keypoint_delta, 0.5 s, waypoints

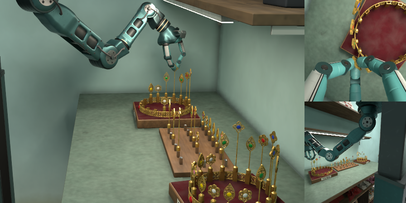R 95 346 1689, 21 97 -13, -97 20 -11, 0, tips 0 -7 151, 10 5 152, -6 3 152. Base. Camera 534, 0 28 96, 100 -1 0

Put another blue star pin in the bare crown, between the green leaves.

R500501501525496502477506496t500487501i508505500m488507501 B500500500
